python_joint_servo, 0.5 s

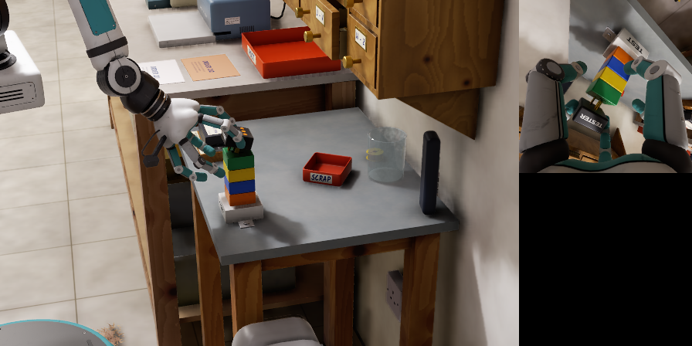R joints 56 28 131 115 32 132, 445 -364 139, 69 -17 -71, 40 90 17, 97, tips 0 -56 147, 53 -17 147, 33 46 147, -35 46 146, -54 -17 146. Torso joints 723. Base. Camera -78 -1810 872, 35 82 -45, 92 -40 -3
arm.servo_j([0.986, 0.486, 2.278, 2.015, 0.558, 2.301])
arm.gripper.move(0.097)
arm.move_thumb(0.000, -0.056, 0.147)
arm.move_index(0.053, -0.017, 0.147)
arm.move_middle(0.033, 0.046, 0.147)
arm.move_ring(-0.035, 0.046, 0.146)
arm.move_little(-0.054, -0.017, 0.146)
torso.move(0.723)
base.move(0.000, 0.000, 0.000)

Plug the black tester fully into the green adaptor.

arm.servo_j([0.984, 0.487, 2.277, 2.008, 0.550, 2.308])
arm.gripper.move(0.082)
arm.move_thumb(0.000, -0.057, 0.146)
arm.move_ring(-0.029, 0.040, 0.147)
arm.move_little(-0.047, -0.014, 0.146)
